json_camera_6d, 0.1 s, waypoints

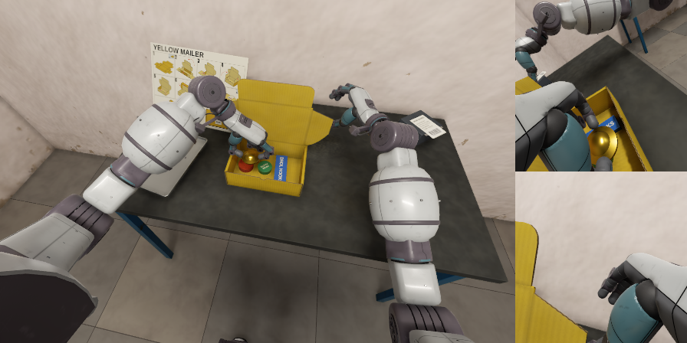R 261 -213 805, -40 -4 92, 16 -99 3, 73, tips 21 11 153, 30 104 155, 6 105 154. L -23 -49 777, 0 58 81, -99 -13 10, 30, tips 24 -23 136, 24 -92 136, 8 -56 79. Base. Head 11 54. Camera 1518, 0 -58 -81
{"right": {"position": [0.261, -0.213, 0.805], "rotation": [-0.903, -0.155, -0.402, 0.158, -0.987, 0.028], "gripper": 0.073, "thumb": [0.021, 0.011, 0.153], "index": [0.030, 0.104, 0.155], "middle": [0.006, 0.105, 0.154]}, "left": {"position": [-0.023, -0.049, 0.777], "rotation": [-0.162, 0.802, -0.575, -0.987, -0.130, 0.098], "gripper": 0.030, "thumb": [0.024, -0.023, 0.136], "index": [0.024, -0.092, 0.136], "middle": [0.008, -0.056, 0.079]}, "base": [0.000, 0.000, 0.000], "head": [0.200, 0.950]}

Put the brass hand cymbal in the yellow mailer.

{"right": {"position": [0.261, -0.213, 0.805], "rotation": [-0.902, -0.152, -0.403, 0.157, -0.987, 0.021], "gripper": 0.073, "thumb": [0.021, 0.011, 0.153], "index": [0.030, 0.104, 0.155], "middle": [0.006, 0.105, 0.154]}, "left": {"position": [-0.013, -0.032, 0.793], "rotation": [-0.189, 0.801, -0.568, -0.982, -0.152, 0.113], "gripper": 0.016, "thumb": [0.024, -0.033, 0.133], "index": [0.026, -0.083, 0.133], "middle": [0.008, -0.056, 0.080]}, "base": [0.000, 0.000, 0.000], "head": [0.199, 0.951]}
